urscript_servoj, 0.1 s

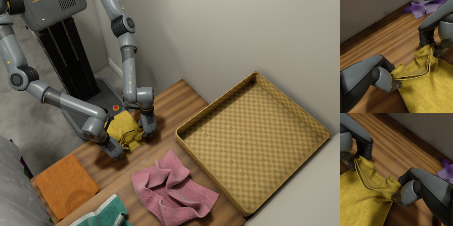R joints 44 21 -45 56 44 -57 30, 674 -123 827, -28 13 -95, 96 12 -26, 5, tips 16 36 123, 24 58 125, 6 57 125, -13 57 121. L joints 48 7 -41 45 38 -54 30, 673 19 824, -28 -19 -94, -95 15 26, 4, tips 17 -36 124, 24 -57 125, 6 -56 125, -13 -54 121. Torso joints 750. Base. Camera 1175 -258 2010, -37 33 -87, 64 77 2
servoj([0.7688, 0.3731, -0.7793, 0.9818, 0.7643, -0.9864, 0.5192]) # right
rq_move(242) # right
set_thumb([0.016, 0.036, 0.123]) # right
set_index([0.024, 0.058, 0.125]) # right
set_middle([0.006, 0.057, 0.125]) # right
set_ring([-0.013, 0.057, 0.121]) # right
servoj([0.8426, 0.1211, -0.7069, 0.7771, 0.6630, -0.9497, 0.5322]) # left
rq_move(244) # left
set_thumb([0.017, -0.036, 0.124]) # left
set_index([0.024, -0.057, 0.125]) # left
set_middle([0.006, -0.056, 0.125]) # left
set_ring([-0.013, -0.054, 0.121]) # left
set_torso([0.750])
set_base([0.000, 0.000, 0.0000])

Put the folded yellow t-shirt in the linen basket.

servoj([0.7614, 0.3738, -0.7797, 0.9865, 0.7471, -0.9599, 0.5252]) # right
rq_move(212) # right
set_thumb([0.017, 0.031, 0.123]) # right
set_index([0.025, 0.063, 0.124]) # right
set_middle([0.006, 0.061, 0.125]) # right
set_ring([-0.014, 0.062, 0.121]) # right
servoj([0.8330, 0.1227, -0.7110, 0.7850, 0.6397, -0.9242, 0.5509]) # left
rq_move(227) # left
set_thumb([0.017, -0.034, 0.123]) # left
set_index([0.025, -0.061, 0.124]) # left
set_middle([0.006, -0.060, 0.124]) # left
set_ring([-0.014, -0.060, 0.121]) # left
set_base([0.000, 0.000, -0.0001])
